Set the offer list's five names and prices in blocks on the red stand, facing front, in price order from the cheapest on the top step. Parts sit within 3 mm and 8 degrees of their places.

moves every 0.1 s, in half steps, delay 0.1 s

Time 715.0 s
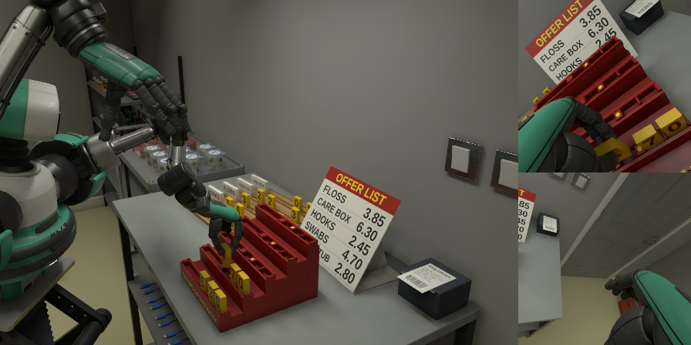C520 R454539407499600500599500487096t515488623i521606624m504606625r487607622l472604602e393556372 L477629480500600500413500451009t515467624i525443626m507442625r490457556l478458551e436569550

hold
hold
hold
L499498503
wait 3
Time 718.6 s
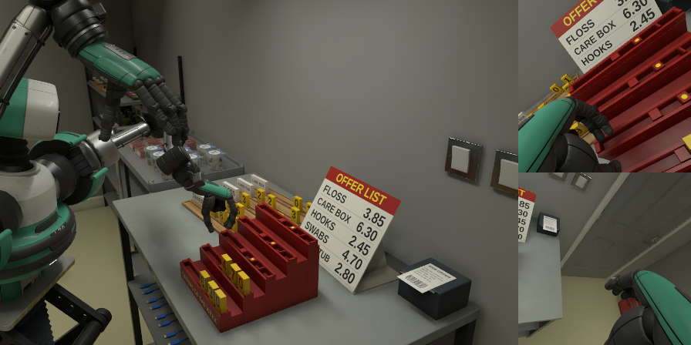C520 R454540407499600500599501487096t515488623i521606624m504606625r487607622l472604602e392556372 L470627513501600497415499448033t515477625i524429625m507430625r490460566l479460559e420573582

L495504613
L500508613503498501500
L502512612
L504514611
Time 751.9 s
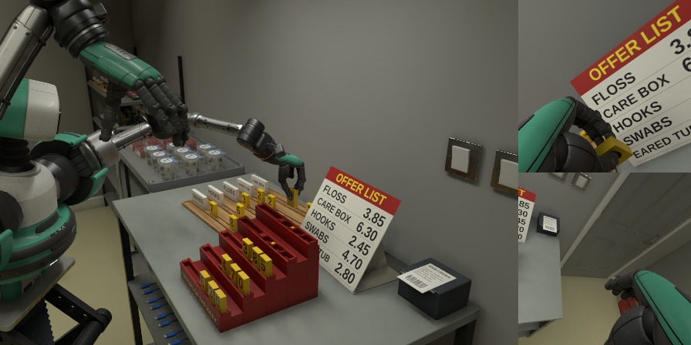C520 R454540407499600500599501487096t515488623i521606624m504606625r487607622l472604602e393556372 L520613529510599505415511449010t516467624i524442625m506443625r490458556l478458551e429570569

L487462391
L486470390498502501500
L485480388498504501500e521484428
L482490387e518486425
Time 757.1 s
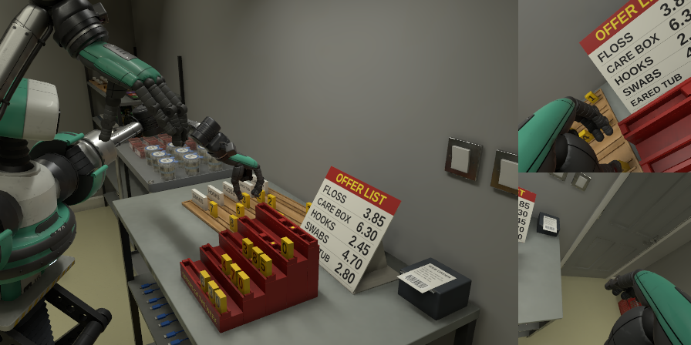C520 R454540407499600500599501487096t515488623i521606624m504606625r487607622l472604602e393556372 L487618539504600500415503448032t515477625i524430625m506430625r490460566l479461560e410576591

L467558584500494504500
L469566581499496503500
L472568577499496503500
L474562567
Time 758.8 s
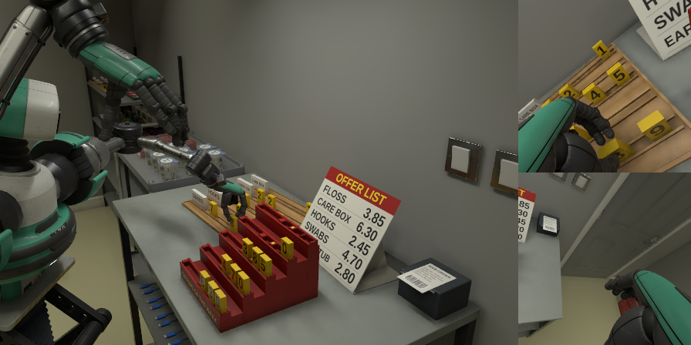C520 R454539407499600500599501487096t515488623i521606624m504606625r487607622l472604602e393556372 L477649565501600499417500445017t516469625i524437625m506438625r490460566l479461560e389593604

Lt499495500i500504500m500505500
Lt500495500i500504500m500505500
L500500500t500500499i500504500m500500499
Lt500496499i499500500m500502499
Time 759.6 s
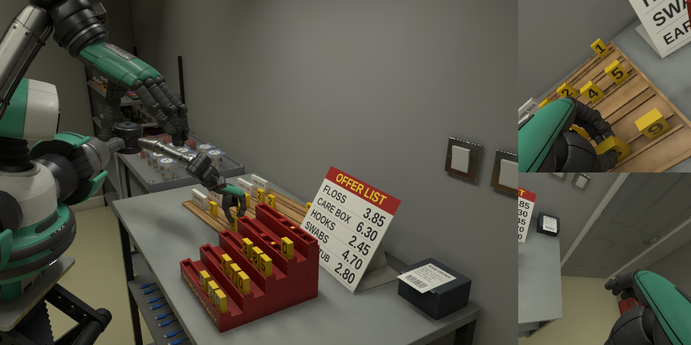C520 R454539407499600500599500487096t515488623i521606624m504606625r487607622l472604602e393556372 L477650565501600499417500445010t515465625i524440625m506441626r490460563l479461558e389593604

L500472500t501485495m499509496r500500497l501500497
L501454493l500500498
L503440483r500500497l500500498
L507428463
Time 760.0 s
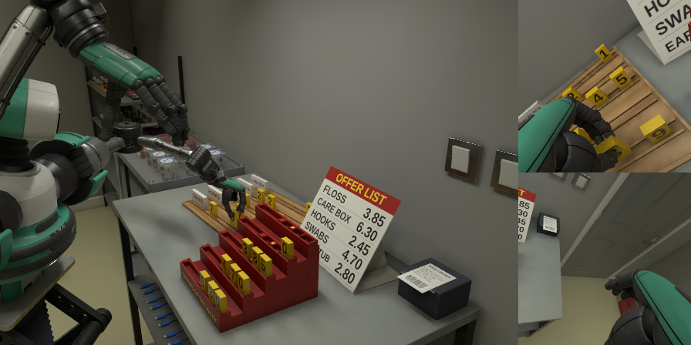C520 R454539407499600500599500487096t515488623i521606624m504606625r487607622l472604602e393556372 L478641563501600499417501445009t515465625i524440625m506441626r490460560l479461555e389592603

Re500502500 L508422447r500499497l500499498e542462485
L512420437e550452479
L516420431500502500500e554444470
L520426424500504500500r500499499l500499498e558446464
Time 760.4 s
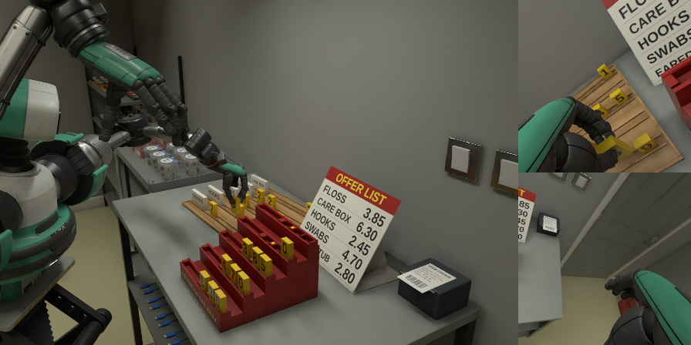C520 R454539407499600500599500487096t515488623i521606624m504606625r487607622l472604602e393556372 L480625551501600499416501445009t515465625i524440625m506441626r490459557l479460553e399583599

L523430421500504500500e561448456
L526442415e562448449
L531454410500504500500r499499499l500499499e562450440
L535468406500504500500e562456434
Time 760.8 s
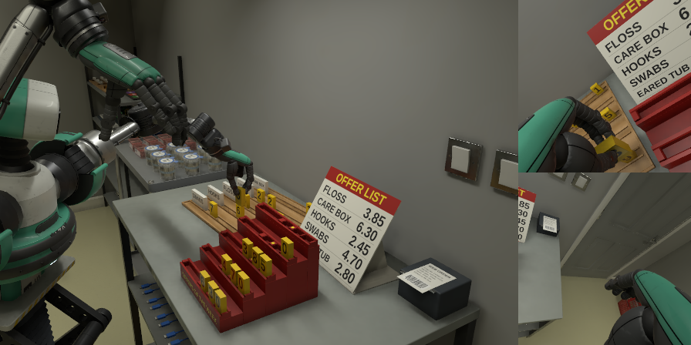C520 R454539407500600500599500487096t515488623i521606624m504606625r487607622l472604602e393556372 L485612533501600500415501447009t515465625i524440625m506441626r490458557l478459551e412572588

L539482404500504500500e561464427
L544492404500504500500e558470422
L545500404499504498500
L545504404499504498500
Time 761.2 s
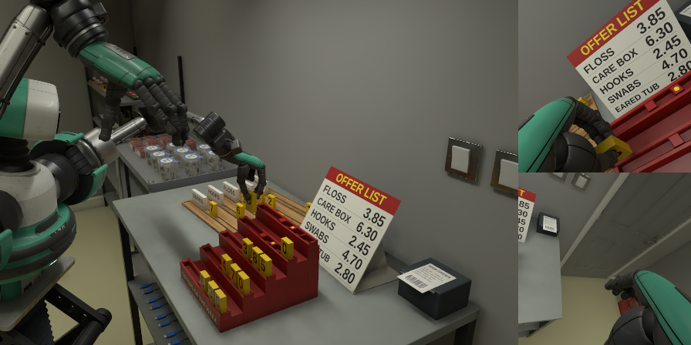C520 R454539407499600500599500487096t515488623i521606624m504606625r487607622l472604602e393556372 L494610513500600500414500449009t515465625i524440625m506441626r490458556l478458551e425565571

L546506405499504498500
L546506405499504498500
L544508411e534500409
L537508423500502500500e525502417
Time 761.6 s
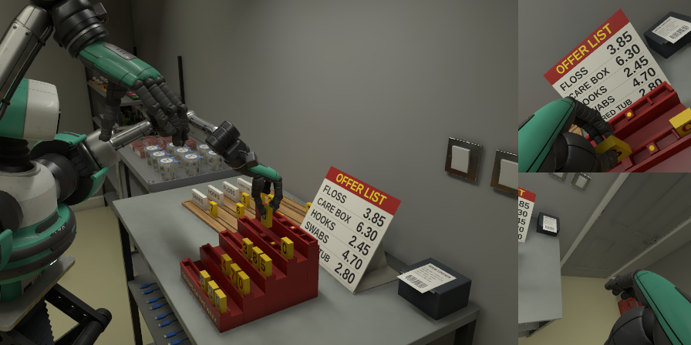C520 R454540407499600500599500487096t515488623i521606624m504606625r487607622l472604602e393556372 L504612493500600500413500451009t515465625i524440625m506441626r490458556l478458551e434565552

L529510440e517508437
L518514463e512510459
L510514480
L506508493
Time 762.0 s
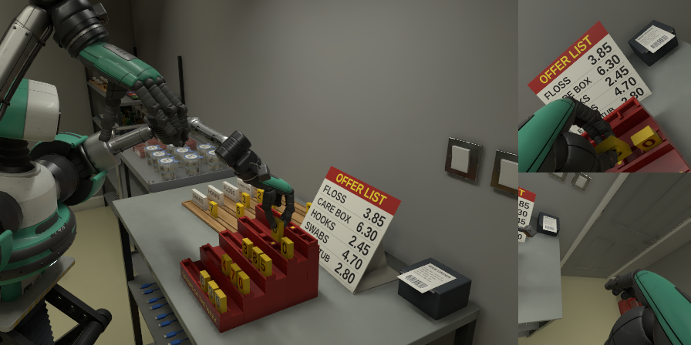C520 R454540407499600500599501487096t515488623i521606624m504606625r487607622l472604602e393556372 L508614484500600500412500452009t515465625i524440625m506441626r490458556l478458551e437567542

L502502499499500498500
hold
hold
L497508499500504496500
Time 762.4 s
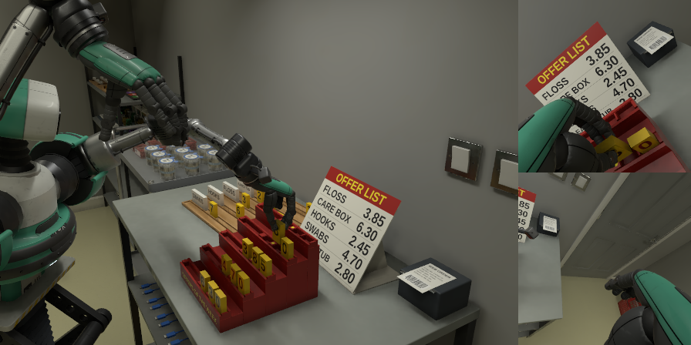C520 R454539407499600500599500487096t515488623i521606624m504606625r487607622l472604602e393556372 L509615484501600500412501452009t515465625i524440625m506441626r490458556l478458551e437567542

L496516497502506495500
L496520497503506496500t500486495r500499500
L499518498
L500518500
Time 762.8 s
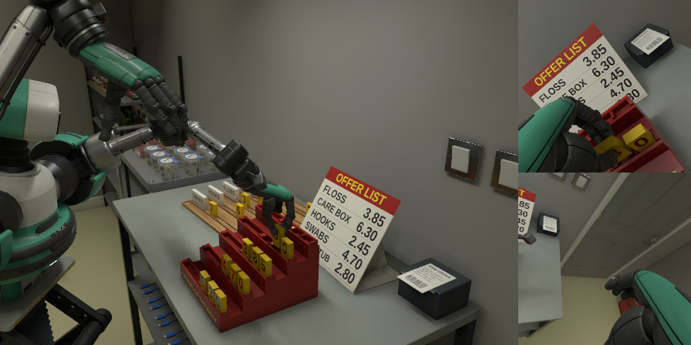C520 R454539407499600500599501487096t515488623i521606624m504606625r487607622l472604602e393556372 L508618483504600501411504455009t515465625i524440625m506441626r490457556l478458550e437568543

L500518500
L500514500
L500510500
hold
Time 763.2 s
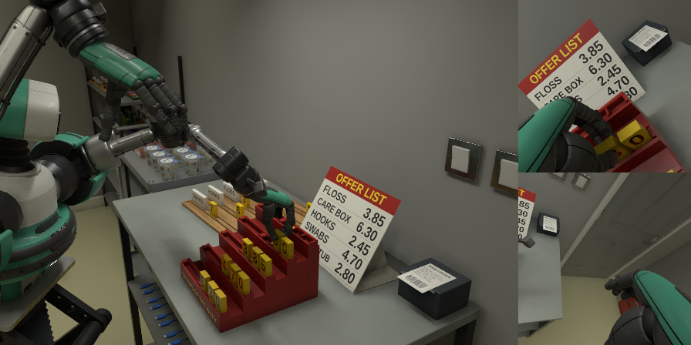C520 R454539407499600500599501487096t515488623i521606624m504606625r487607622l472604602e393556372 L509621483504600501411504455009t515465625i524441625m506441625r490457556l478458550e438570543

L498502501
hold
hold
L500500500t500489497i499505498m500506498
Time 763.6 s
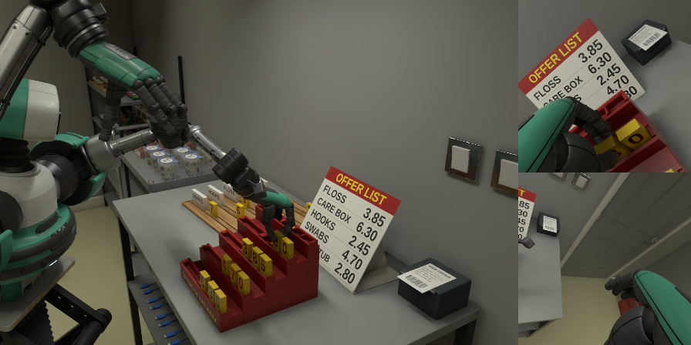C520 R454539407499600500599501487096t515488623i521606624m504606625r487607622l472604602e393556372 L508622483504600501411504455009t515465625i524441625m506441626r490457556l478458550e438570543

Lt500496499i500502499m500502499
Lt500501500i500499500m500499500
Lt500501500i500498500
Lt500501500i500498500m500498500
L500496500t500502500i500498500m500498500
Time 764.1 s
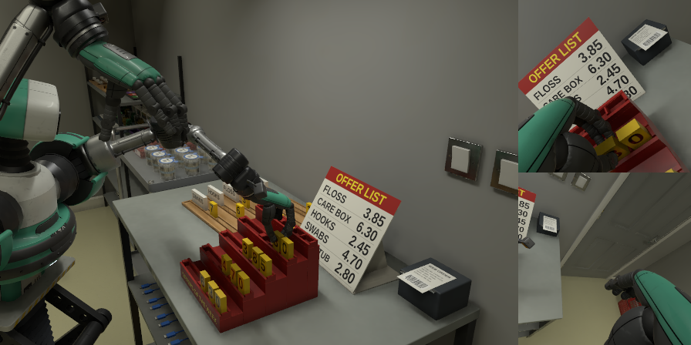C520 R454539407499600500599500487096t515488623i521606624m504606625r487607622l472604602e393556372 L508622483504600501411504455013t515467625i524439625m506439626r490457556l478458550e438570543

L500484500t500506499i500495500m500495499r500501501l500501501
L498470501t500510499i500491500m500491499r500503503l501503503
L497460504i500493500m500492500r500502506l500501504e492480502
L499460512t500504500l501502504
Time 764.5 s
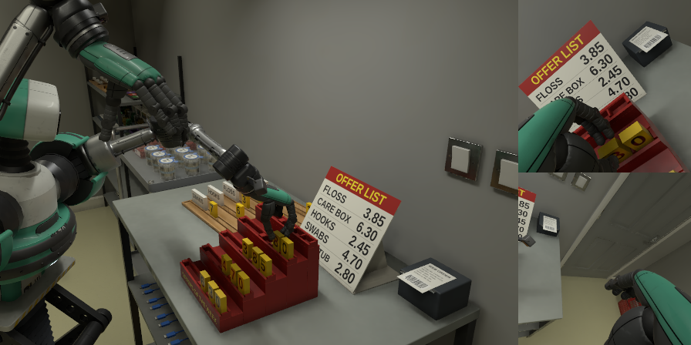C520 R454539407499600500599501487096t515488623i521606624m504606625r487607622l472604602e393556372 L508618483503600501411504455028t514474624i524432625m506432625r490460558l478460553e437568543

L497470532r500500503l501501505
L495484555r500500502
L494494582500498500500r500500502l500499503
L493498603r500500502l500500502e471498584
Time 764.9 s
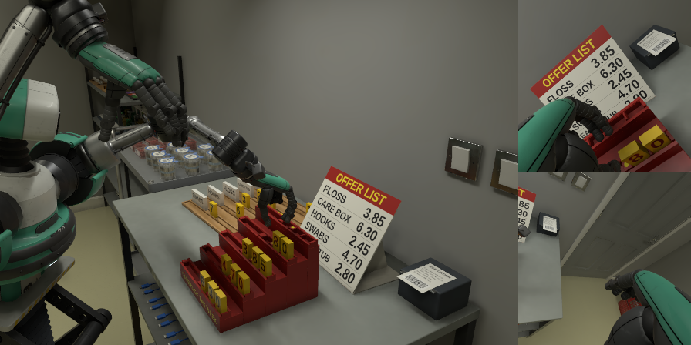C520 R454540407499600500599501487096t515488623i521606624m504606625r487607622l472604602e393556372 L508613491504600501411504455032t514477624i524430625m506429625r490460563l479461558e434566553

L492498614498496501500r500500502e466500587
L491496617498496501500r500500502e461508587
L491500617501496502500e459514581
L493504616501496502500e456518576
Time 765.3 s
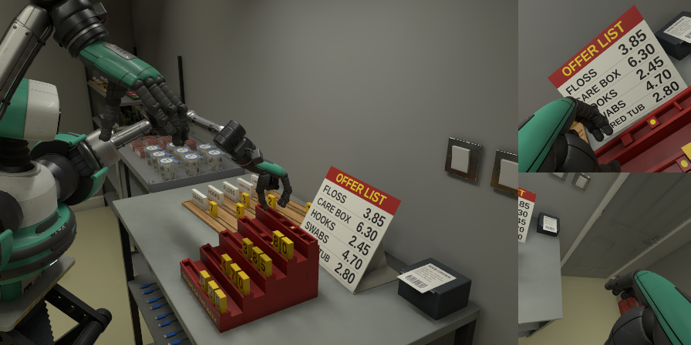C520 R454539407499600500599501487096t515488623i521606624m504606625r487607622l472604602e393556372 L506613515504600500412503453032t514477624i524430625m506429625r490460565l478461559e426568571

L492510614e454520570
L492512614500496500500
L492516614501496502500
L492522614499496503500
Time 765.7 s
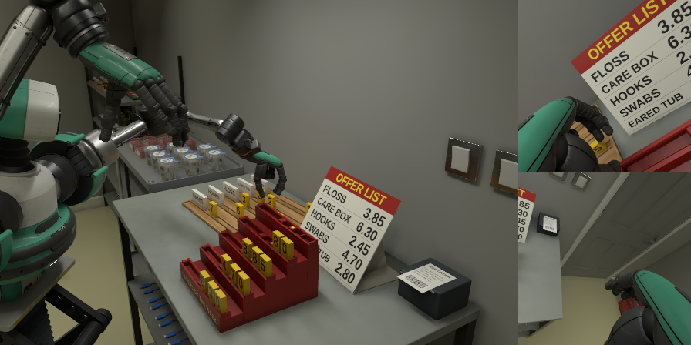C520 R454540407499600500599501487096t515488623i521606624m504606625r487607622l472604602e393556372 L504615539503600500413503451032t514477624i524430625m506429625r490460566l478461559e416573585

L492528614
L492530614500496500500e452528543
L493532612500496500500
L494532609500496500500
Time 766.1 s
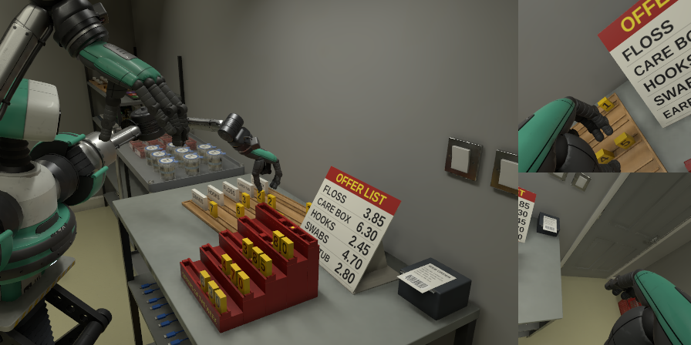C520 R454539407499600500599500487096t515488623i521606624m504606625r487607622l472604602e393556372 L503621563502600499414502449032t514477624i524430625m506429625r490460566l478461559e406580595

L492536610501496502500
L493536612
L492536610500496500500
L494536609
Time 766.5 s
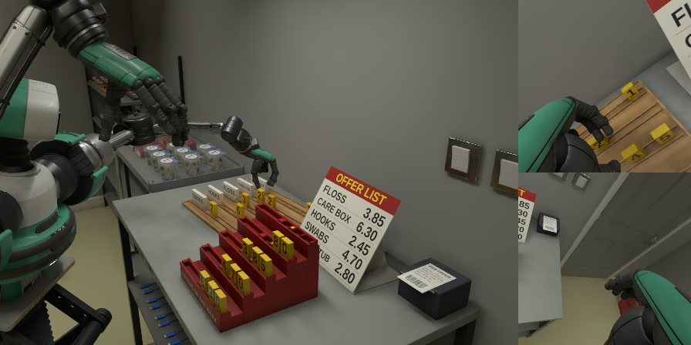C520 R454540407499600500599501487096t515488623i521606624m504606625r487607622l472604602e393556372 L502628586501600499415501447032t514477624i524430625m506429625r490460566l478461559e398587600

L494536609500496500500
L493536607
L493532598
L493528585
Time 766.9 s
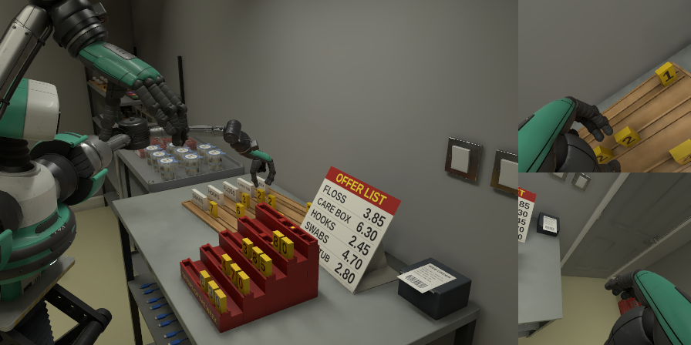C520 R454539407500600500599500487096t515488623i521606624m504606625r487607622l472604602e393556372 L500636609501600499417500445032t514476624i524430625m506429625r490460566l478461559e394590602

L495524560
L496520535
L501510515
L500504504
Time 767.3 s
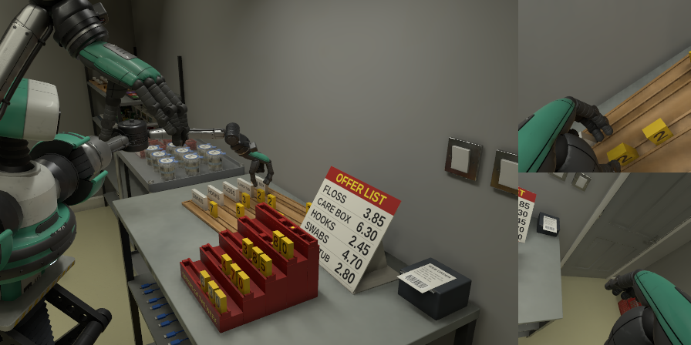C520 R454539407500600500599500487096t515488623i521606624m504606625r487607622l472604602e393556372 L500641620501600499417501445032t514476624i524430625m506429625r490460566l478461559e394591602

hold
hold
hold
hold
L500512500t501495500i500505500m501505500
